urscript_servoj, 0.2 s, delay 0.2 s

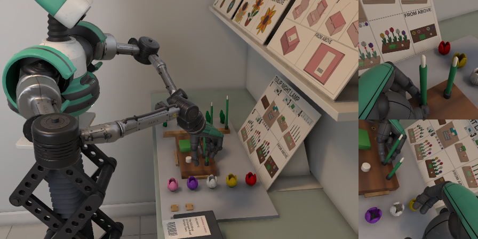R joints 75 67 -77 111 89 -52 -12, 471 -188 156, 0 0 -100, 62 79 0, 47, tips 15 16 125, 24 77 125, 6 78 126, -10 40 66, -21 39 59. L joints 78 47 -104 110 29 -34 103, 479 17 65, -2 -54 -84, -100 5 -1, 0, tips 16 -36 124, 16 -54 125, 7 -46 63, -10 -42 56, -22 -42 51. Torso joints 319. Base. Camera 456 -1187 723, -5 91 -40, 100 4 -2
servoj([1.3023, 1.1774, -1.3443, 1.9352, 1.5538, -0.9141, -0.2059]) # right
rq_move(130) # right
set_thumb([0.015, 0.016, 0.125]) # right
set_index([0.024, 0.077, 0.125]) # right
set_middle([0.006, 0.078, 0.126]) # right
set_ring([-0.010, 0.040, 0.066]) # right
set_little([-0.021, 0.039, 0.059]) # right
servoj([1.3597, 0.8127, -1.8078, 1.9171, 0.5110, -0.5924, 1.8046]) # left
rq_move(255) # left
set_thumb([0.016, -0.036, 0.124]) # left
set_index([0.016, -0.054, 0.125]) # left
set_middle([0.007, -0.046, 0.063]) # left
set_ring([-0.010, -0.042, 0.056]) # left
set_little([-0.022, -0.042, 0.051]) # left
set_torso([0.319])
set_base([0.000, 0.000, 0.0000])

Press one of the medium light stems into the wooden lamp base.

servoj([1.3029, 1.1740, -1.3438, 1.9295, 1.5564, -0.9159, -0.2090]) # right
set_thumb([0.016, 0.015, 0.125]) # right
set_middle([0.006, 0.079, 0.125]) # right
set_little([-0.021, 0.040, 0.058]) # right
servoj([1.3515, 0.8059, -1.8090, 1.9085, 0.5114, -0.5962, 1.8024]) # left
set_thumb([0.017, -0.047, 0.120]) # left
set_index([0.018, -0.043, 0.121]) # left
set_middle([0.007, -0.045, 0.063]) # left
set_ring([-0.011, -0.042, 0.057]) # left
set_little([-0.022, -0.042, 0.050]) # left
set_base([0.000, 0.000, -0.0001])
